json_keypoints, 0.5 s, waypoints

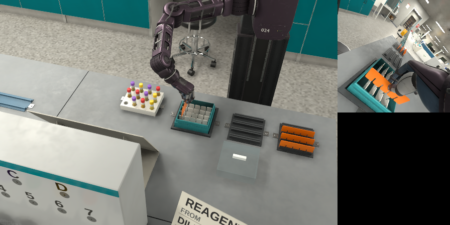R 483 -355 103, 7 6 -100, 18 98 7, 0, tips 12 34 104, 20 44 105, 4 44 105, -8 35 47, -19 35 43. Base. Camera 1581 -300 1158, -69 -8 -72, -11 99 -1
{"arm": {"points": [474.4, -361.9, 222.7, 481.5, -364.5, 102.5, 485.0, -344.8, 104.0], "thumb": [11.8, 34.1, 104.1], "index": [19.6, 44.4, 105.4], "middle": [4.4, 44.1, 105.4], "ring": [-8.3, 35.4, 46.9], "little": [-18.5, 35.2, 42.6]}, "base": [0.0, 0.0, 0.000]}

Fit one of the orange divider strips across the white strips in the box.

{"arm": {"points": [477.3, -364.8, 211.9, 482.8, -362.8, 91.6, 486.0, -343.2, 93.8], "thumb": [12.3, 45.1, 100.2], "index": [18.1, 39.0, 103.5], "middle": [4.9, 39.0, 103.1], "ring": [-8.4, 34.7, 47.5], "little": [-18.2, 35.2, 42.5]}, "base": [0.1, -0.1, 0.000]}
